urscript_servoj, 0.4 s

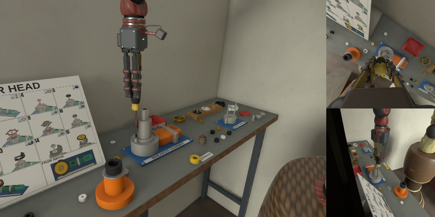R joints 7 10 27 87 0 56 -26, 606 -73 237, 0 0 -100, 31 -95 0, 31. Torso joints 262. Camera 212 401 411, 49 -80 -36, -85 -53 3
servoj([0.1298, 0.1807, 0.4749, 1.5109, 0.0055, 0.9715, -0.4459])
rq_move(195)
set_torso([0.262])

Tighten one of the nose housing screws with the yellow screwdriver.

servoj([0.1314, 0.1751, 0.4762, 1.5150, 0.0029, 0.9673, -1.4564])
rq_move(213)
